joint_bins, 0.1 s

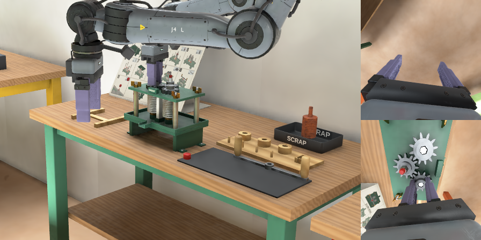R joints 21 16 31 53 -12 -79 2, 473 -543 203, 0 0 -100, 43 90 0, 25. L joints 20 -4 -12 76 2 -96 10, 536 139 293, 0 0 -100, 0 100 0, 94. Torso joints 756. Camera 230 1414 673, 8 -95 -29, -100 -9 2

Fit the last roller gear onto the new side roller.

128 128 128 128 128 128 128 111 128 128 128 128 128 128 128 255 128
